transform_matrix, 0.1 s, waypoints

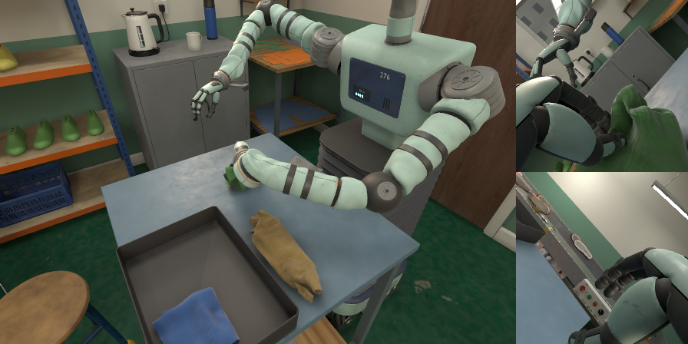R 516 -323 163, 49 21 -85, 77 34 53, 50, tips 13 8 105, 18 70 105, 4 71 105. L 492 -123 82, -13 -52 -85, 20 82 -53, 0, tips 19 -31 104, 18 -45 105, 6 -40 105. Base. Camera 818 510 576, -41 -68 -60, -85 53 -1
right matrix: -0.404 0.775 0.487 0.516 0.915 0.342 0.214 -0.323 0.000 0.532 -0.847 0.163; gripper: 0.050; thumb: 0.013 0.008 0.105; index: 0.018 0.070 0.105; middle: 0.004 0.071 0.105
left matrix: -0.970 0.202 -0.133 0.492 0.242 0.822 -0.515 -0.123 0.006 -0.532 -0.846 0.082; gripper: 0.000; thumb: 0.019 -0.031 0.104; index: 0.018 -0.045 0.105; middle: 0.006 -0.040 0.105
base: 0.000 0.000 0.000

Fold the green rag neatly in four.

right matrix: -0.412 0.771 0.486 0.516 0.911 0.350 0.217 -0.323 -0.002 0.532 -0.847 0.163; gripper: 0.049; thumb: 0.013 0.009 0.105; middle: 0.004 0.070 0.105
left matrix: -0.974 0.196 -0.111 0.491 0.225 0.847 -0.481 -0.113 -0.001 -0.493 -0.870 0.062; thumb: 0.017 -0.055 0.093; index: 0.016 -0.028 0.097; middle: 0.005 -0.033 0.100
